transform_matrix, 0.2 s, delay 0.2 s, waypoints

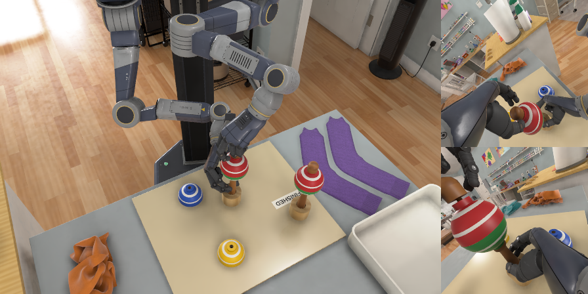R 519 70 81, 74 47 -47, 54 -84 0, 16, tips 15 30 124, 25 60 126, 6 62 125, -10 43 56, -22 42 51. L 523 75 251, -1 0 -100, -41 91 0, 37, tips 15 -20 125, 24 -72 126, 6 -73 125, -10 -40 64, -21 -38 58. Base. Camera 1140 -35 1016, -64 8 -77, 12 99 0
right matrix: 0.397 0.537 0.744 0.519 0.252 -0.844 0.474 0.070 0.882 0.000 -0.471 0.081; gripper: 0.016; thumb: 0.015 0.030 0.124; index: 0.025 0.060 0.126; middle: 0.006 0.062 0.125; ring: -0.010 0.043 0.056; little: -0.022 0.042 0.051
left matrix: -0.911 -0.412 -0.005 0.523 -0.412 0.911 -0.004 0.075 0.006 -0.002 -1.000 0.251; gripper: 0.037; thumb: 0.015 -0.020 0.125; index: 0.024 -0.072 0.126; middle: 0.006 -0.073 0.125; ring: -0.010 -0.040 0.064; little: -0.021 -0.038 0.058
base: 0.000 0.000 0.000

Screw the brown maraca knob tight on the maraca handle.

right matrix: 0.400 0.537 0.743 0.519 0.251 -0.844 0.474 0.070 0.881 -0.003 -0.473 0.081; gripper: 0.002; thumb: 0.019 0.060 0.112; index: 0.021 0.042 0.119; middle: 0.006 0.050 0.120; little: -0.021 0.041 0.051
left matrix: -0.358 -0.934 -0.004 0.523 -0.934 0.358 -0.001 0.075 0.002 0.004 -1.000 0.251; gripper: 0.038; middle: 0.006 -0.072 0.125; ring: -0.010 -0.040 0.066; little: -0.021 -0.038 0.059
